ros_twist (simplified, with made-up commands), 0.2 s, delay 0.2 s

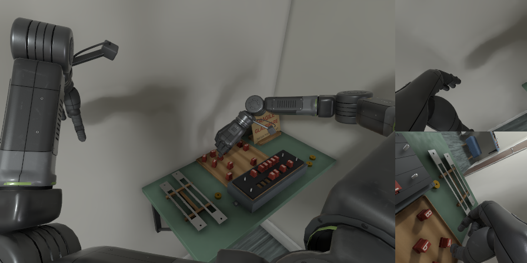R 555 -197 95, 34 6 -94, -16 99 1, 14, tips 15 26 124, 15 67 126, 6 43 74, -10 40 66, -21 39 60. L 556 287 414, 0 0 -100, -100 0 0, 96, tips 15 12 123, 21 -106 124, 4 -106 125, -13 -107 122, -28 -104 102. Base. Camera 18 349 704, 66 -51 -56, -61 -79 0

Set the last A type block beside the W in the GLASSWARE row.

right_twist: {linear: {x: 0.041, y: 0.019, z: -0.058}, angular: {x: 0.08, y: -0.15, z: 0.46}}
right_gripper: {position: 0.014}
right_thumb: {thumb_x: 0.000, thumb_y: 0.000, thumb_z: 0.000}
right_index: {index_x: 0.000, index_y: 0.000, index_z: 0.000}
right_middle: {middle_x: 0.000, middle_y: 0.000, middle_z: 0.000}
right_ring: {ring_x: 0.000, ring_y: 0.000, ring_z: 0.000}
right_little: {little_x: 0.000, little_y: 0.000, little_z: 0.000}
left_twist: {linear: {x: 0.001, y: 0.003, z: -0.001}, angular: {x: 0.00, y: 0.00, z: 0.00}}
left_gripper: {position: 0.096}
left_thumb: {thumb_x: 0.000, thumb_y: 0.000, thumb_z: 0.000}
left_index: {index_x: 0.000, index_y: 0.000, index_z: 0.000}
left_middle: {middle_x: 0.000, middle_y: 0.000, middle_z: 0.000}
left_ring: {ring_x: 0.000, ring_y: 0.000, ring_z: 0.000}
left_little: {little_x: 0.000, little_y: 0.000, little_z: 0.000}
cmd_vel: {linear: {x: 0.000, y: 0.000}, angular: {z: 0.00}}
